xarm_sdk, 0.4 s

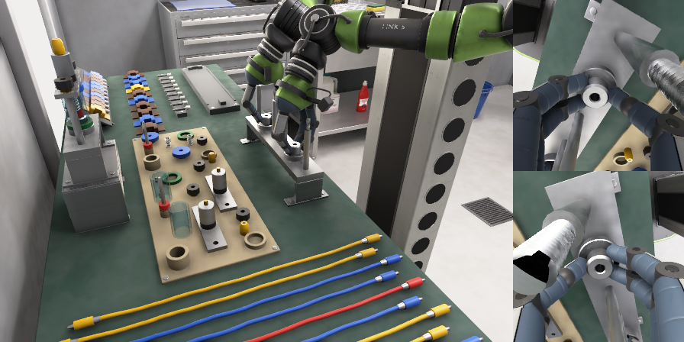R 274 -90 93, -2 1 -100, -98 18 2, 17, tips 0 -18 145, 12 16 147, -12 16 147. L 277 74 93, -2 -1 -100, 94 34 -2, 17, tips 0 16 145, 12 -18 146, -12 -18 146. Base. Camera 605 718 478, -30 -79 -53, -93 36 -2
right.set_servo_cartesian([274.0, -90.2, 92.6, 178.6, 0.4, -100.6])
right.set_gripper_position(116)
right.move_thumb(0.0, -17.9, 144.8)
right.move_index(11.5, 16.4, 146.7)
right.move_middle(-11.5, 16.4, 146.6)
left.set_servo_cartesian([276.7, 74.2, 92.6, -178.9, 0.0, 109.7])
left.set_gripper_position(117)
left.move_thumb(0.0, 16.4, 144.8)
left.move_index(11.5, -17.9, 145.8)
left.move_middle(-11.5, -18.2, 145.8)
base.move(0.0, 0.0, 0.0)

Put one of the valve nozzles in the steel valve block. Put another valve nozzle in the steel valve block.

right.set_servo_cartesian([273.5, -90.2, 91.8, 178.6, 0.4, -100.6])
right.set_gripper_position(18)
right.move_thumb(0.0, -4.8, 140.7)
right.move_index(11.5, 3.6, 141.8)
right.move_middle(-11.5, 3.6, 141.8)
left.set_servo_cartesian([277.0, 74.1, 91.4, -178.8, -0.1, 109.7])
left.set_gripper_position(373)
left.move_thumb(0.0, 44.4, 151.8)
left.move_index(11.5, -45.0, 152.9)
left.move_middle(-11.5, -45.3, 152.9)
base.move(-0.1, -0.1, 0.0)
